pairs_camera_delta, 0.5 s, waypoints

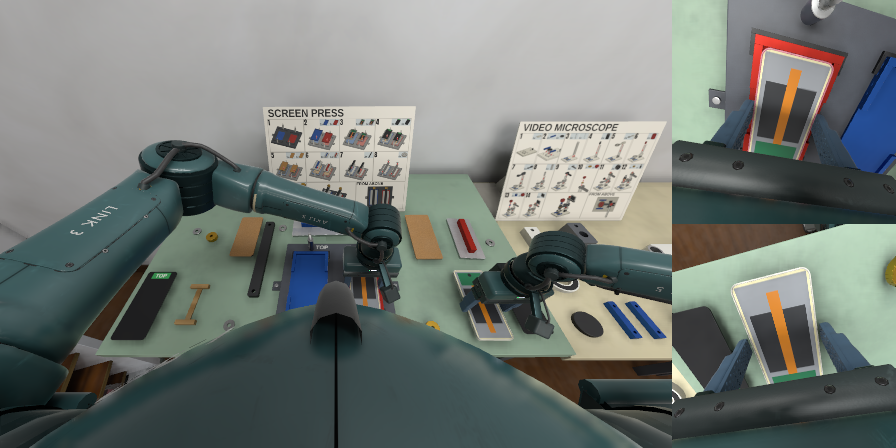R 335 183 502, 0 64 76, -100 0 0, 81. L 66 139 529, -4 64 77, -100 -3 -3, 68. Base. Head 0 50. Camera 529, 0 -64 -77

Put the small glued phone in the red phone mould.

R: position x=+0 y=+1 z=+2 rotation rx=+0.1 ry=+0.4 rz=-0.3 | L: position x=-2 y=+3 z=+3 rotation rx=-0.1 ry=+1.9 rz=-1.6 grip=-4 | base forward=+0 left=+0 turn_left=+0.0 | head pan=-0.1 tilt=-0.1
